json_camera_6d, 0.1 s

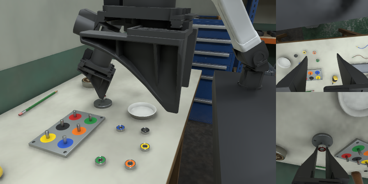R -109 7 619, -42 82 38, -2 41 -91, 21. L 50 -4 240, -3 91 41, -36 37 -86, 75. Camera 302, 1 -91 -42
{"right": {"position": [-0.109, 0.007, 0.619], "rotation": [0.908, 0.388, 0.155, -0.021, 0.414, -0.910], "gripper": 0.021}, "left": {"position": [0.050, -0.004, 0.240], "rotation": [0.934, 0.172, -0.313, -0.356, 0.371, -0.857], "gripper": 0.075}}

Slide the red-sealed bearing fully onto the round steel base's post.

{"right": {"position": [-0.109, 0.011, 0.621], "rotation": [0.908, 0.389, 0.156, -0.022, 0.415, -0.910], "gripper": 0.011}, "left": {"position": [0.050, -0.004, 0.241], "rotation": [0.934, 0.174, -0.312, -0.356, 0.372, -0.857], "gripper": 0.075}}
